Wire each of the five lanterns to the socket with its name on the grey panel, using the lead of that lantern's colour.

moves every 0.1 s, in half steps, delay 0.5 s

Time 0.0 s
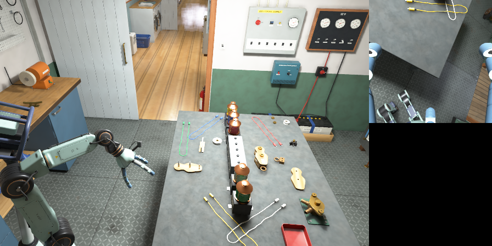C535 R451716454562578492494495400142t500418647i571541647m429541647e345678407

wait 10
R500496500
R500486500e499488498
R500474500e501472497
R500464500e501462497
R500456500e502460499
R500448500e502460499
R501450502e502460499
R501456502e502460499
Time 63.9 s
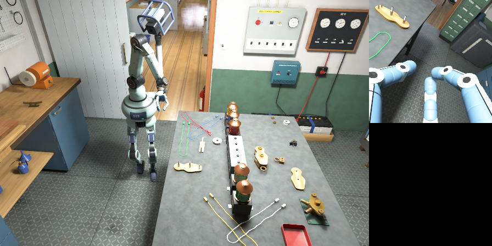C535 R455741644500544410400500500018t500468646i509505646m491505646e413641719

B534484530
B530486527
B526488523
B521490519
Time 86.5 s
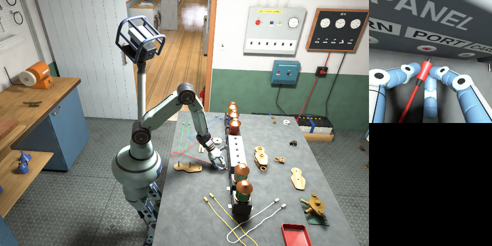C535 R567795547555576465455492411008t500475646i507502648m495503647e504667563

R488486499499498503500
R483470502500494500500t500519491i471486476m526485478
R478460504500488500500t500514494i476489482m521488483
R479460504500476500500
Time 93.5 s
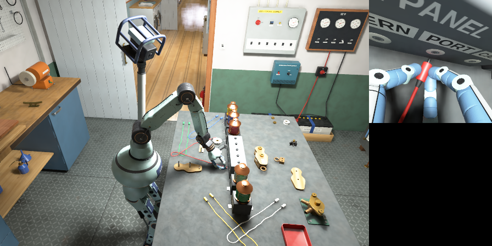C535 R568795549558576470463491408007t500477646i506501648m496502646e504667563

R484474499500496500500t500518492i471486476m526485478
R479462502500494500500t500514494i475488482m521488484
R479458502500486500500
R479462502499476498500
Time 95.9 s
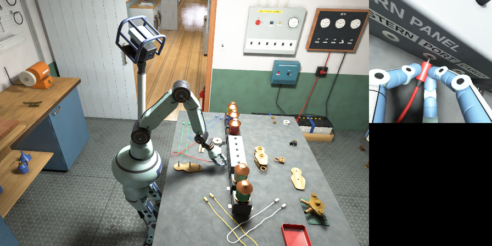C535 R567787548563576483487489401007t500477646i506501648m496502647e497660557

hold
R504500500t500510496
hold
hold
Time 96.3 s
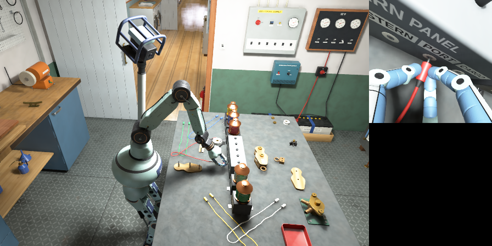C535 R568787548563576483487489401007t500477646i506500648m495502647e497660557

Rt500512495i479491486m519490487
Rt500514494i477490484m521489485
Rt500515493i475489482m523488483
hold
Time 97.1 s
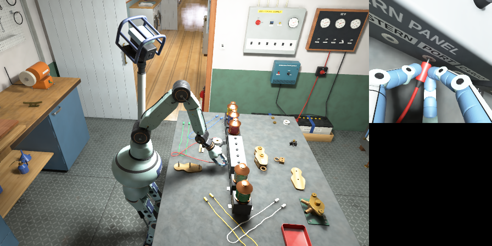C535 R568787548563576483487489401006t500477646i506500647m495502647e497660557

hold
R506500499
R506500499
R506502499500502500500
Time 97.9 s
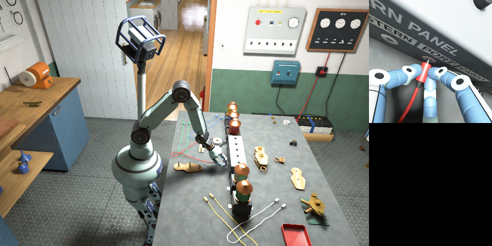C535 R569787548563576483487489401006t500478645i505501647m495502647e497660557

R509500500500502500500
hold
R511502499
hold
hold
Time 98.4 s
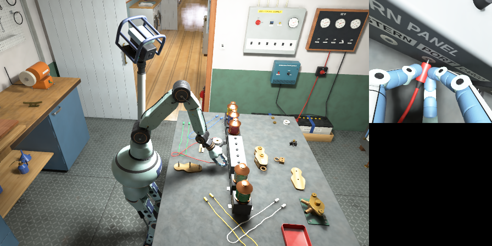C535 R569787548563576483487489402005t500478645i505500647m495502647e497660557

Rt500505498i479495485m521494486
Rt500507497i477494483m523493484
Rt500495504i498506500m501505501
Rt500496505
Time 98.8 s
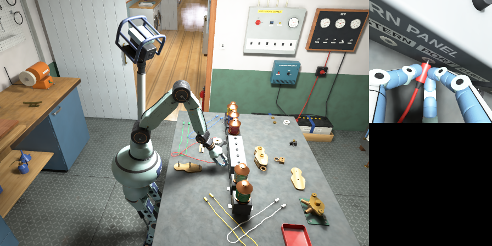C535 R569787548562576483486489402005t500478645i505500647m495502647e497660557

Rt500497504
Rt500502502
Rt500505500
Rt500506500
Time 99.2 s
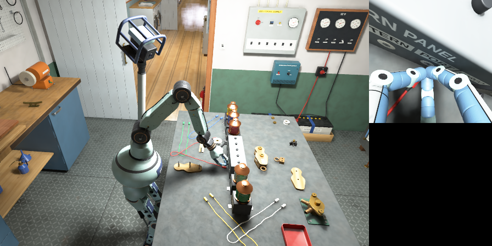C535 R570787548562576482486489402002t500485642i505496646m495497646e498661557

Rt500494499i503504500m497503500
Rt500494499
Ri502503500
Rt500491500i500501499m499501499
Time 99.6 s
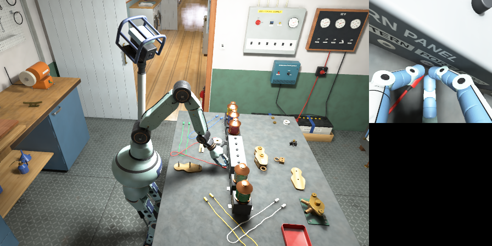C535 R570787548562576482486489402005t500482647i507501648m494502648e498661557

Rt500490500
Rt500490500
Rt500493501
hold
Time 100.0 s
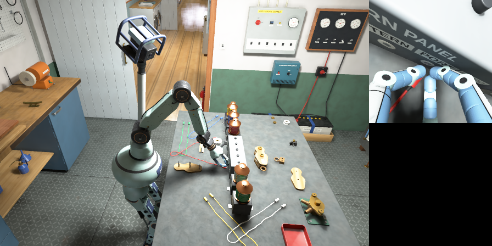C535 R570787548562576482486489402008t500481646i508504647m492504647e498661557

hold
hold
R496502500499508503500
R489506501500514504500
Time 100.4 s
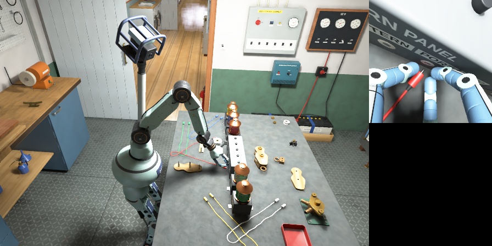C535 R570787548562576482486489402016t500471646i508505646m491505647e498661557

R487508504502522508500
R488510504501526511500
R490514503501528511500
R493518504503526510500
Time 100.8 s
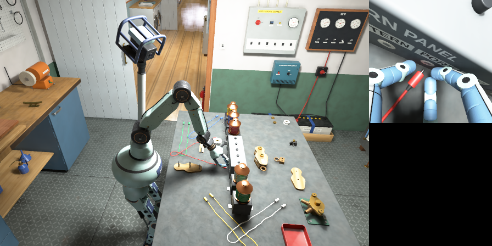C535 R570787548562576482485489402018t500468647i508505646m491505646e498661557

R495520503501518506500
R496522502502510504500
R497522499501504502500
R499518498
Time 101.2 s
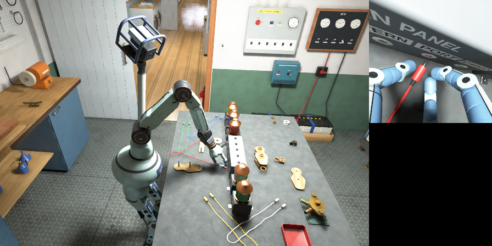C535 R567789548553580472469488406018t500468647i508505646m491505647e498661560

R500510500
Rt500499500
hold
hold
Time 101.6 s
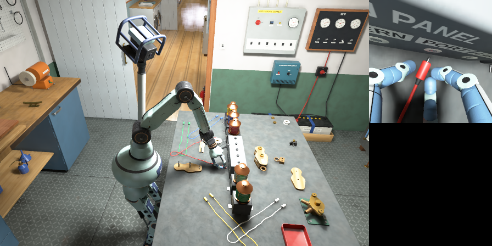C535 R566793549547582468459487410018t500468647i508505646m491505647e501664563

R499508498t500497501
R499510498t500503501i496498500m504498500
hold
R498512496t500503501m504498500
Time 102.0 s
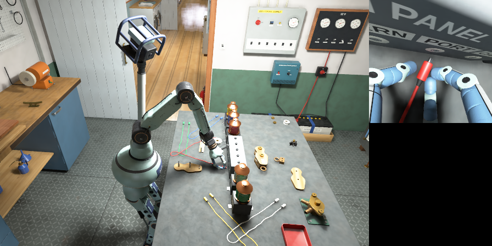C535 R566795549547582468459488410017t500469646i508505646m491505647e502665563

Rt500504501i497498500m504498500
hold
Rt500504500
Rt500505500
Rt500505500
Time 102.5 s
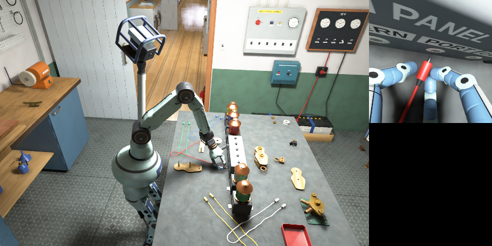C535 R566795549547582468459489410014t500470646i507504647m493504647e502665563

Rt500501500i495499498m504498498
Rt500506498i487494493m512494493
Rt500512495i479490486m520489486
R496506496t500517493i475487481m524487481
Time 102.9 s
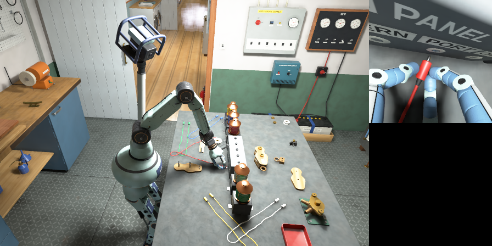C535 R566795549547582468459489410011t500473647i507503648m494503648e502665563

R492496497
R486480498498498501500
R482464500498494501500t500513495i478490485m521489485
R480460501498486501500t500510496i482492488m518491488
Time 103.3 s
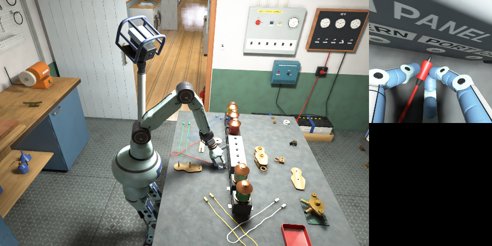C535 R566795549547582468459489410009t500475646i506502648m495502648e502665563

R482464500500474500500
R487474500500472500500
R491486500500478500500
R500502500500488500500
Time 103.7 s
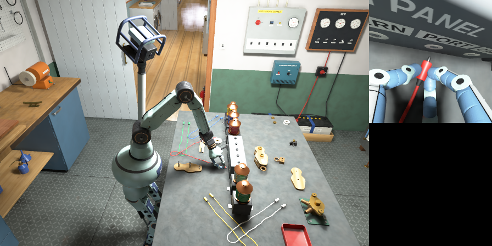C535 R565793549547582468459488409006t500477646i505500647m495501647e500663563

R506516499
R509520500500498500500
hold
hold
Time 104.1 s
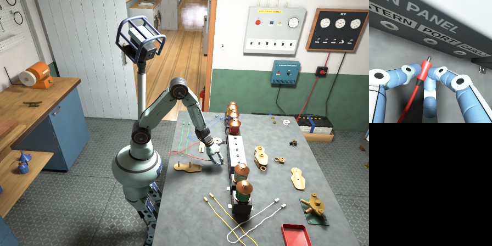C535 R561786549551582475474487404007t500476646i506500647m495502647e493656560

hold
R508498498499496498500
R518496496496490497500
R520496495495488498500
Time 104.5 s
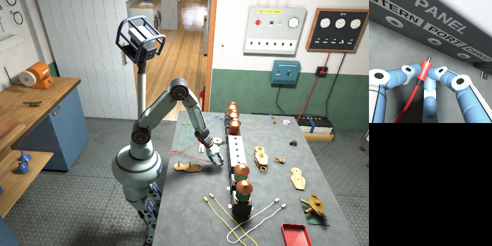C535 R562788549553582478480487403007t500476646i506500647m495502647e494658559

R518496496497490499500
R514496497
R511498499
R509500500
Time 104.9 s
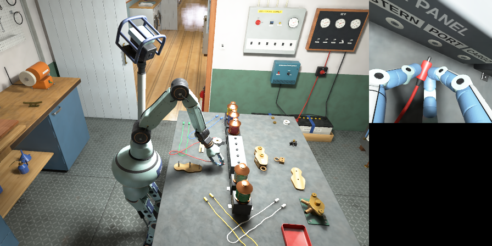C535 R563788549554582479481487403007t500476646i506500647m495502647e495658559

R506500499
R506500499m517492488
R506502499t500505498i480496488m519495488
Rt500497504i498506501m501505501
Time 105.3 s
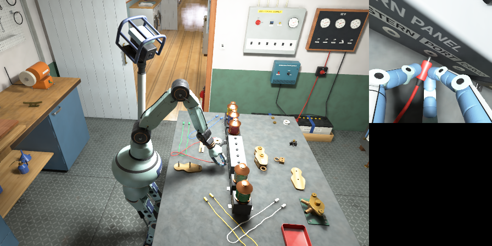C535 R567787548556581481488485402007t500476646i506500647m495502647e495658558

R501500502t500497504
Rt500499503
Rt500503501
Rt500501500i502504500m500502499
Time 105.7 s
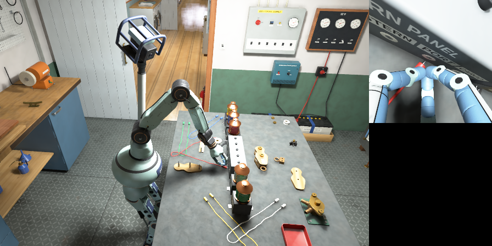C535 R568787548556581481488485402003t500484643i506496646m495497646e496659557

Rt500493499i504504500
Rt500494499i504504500
Rt500492499i504504500m502500498
Rt500490501m502499498
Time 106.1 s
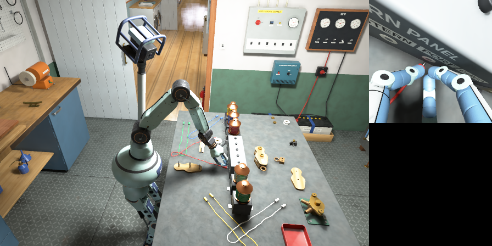C535 R569787548556581481488485402005t500482647i507501648m494502648e496659558

Rt500489501i502501499m502499498
Rt500490501i500500499m501499498
hold
hold
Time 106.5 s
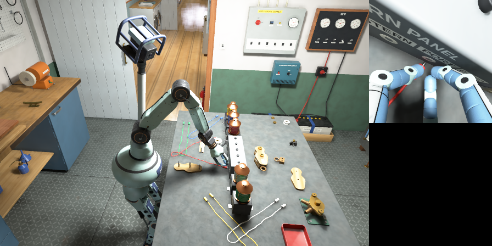C535 R569787548556581481488485402010t500479646i510505648m494503647e496659558

hold
hold
R496510500507512496500
R490518498514526493500
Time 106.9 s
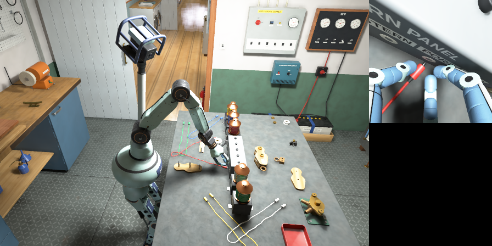C535 R569787548556581481488485402018t500467647i512507647m496502645e496659558

R488524499518534491500
R489526501520536490500
R494526501514526493500
R497524499507514496500
R499520498
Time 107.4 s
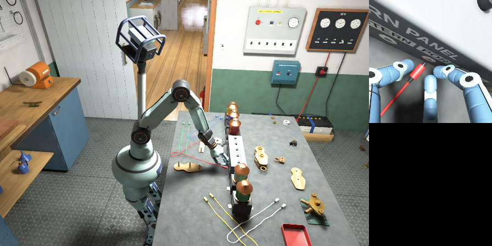C535 R568788548556581481484488402019t500465647i512507647m496502644e497660558

R499518498
R500510500
hold
Rt500499500
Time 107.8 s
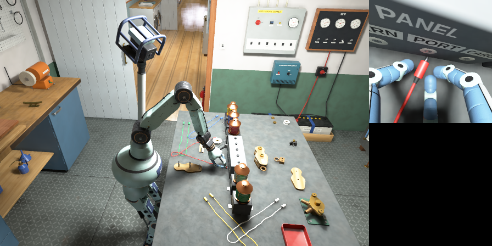C535 R566792548556580478462501407019t500465647i512507647m496502644e500663559

Rm500500501
Rt500499499m499500501
R500504500m499501502
R502502499m498501502
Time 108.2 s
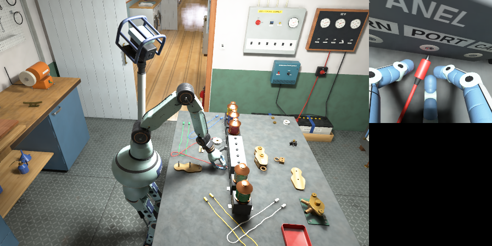C535 R566796548556580478459503409019t500465647i512507647m496502644e503665559

R504502498m497502502
R505504497
Rt500500501m498501500
Rt500500502m496501500
Rt500501503m495501501
Rm495501501
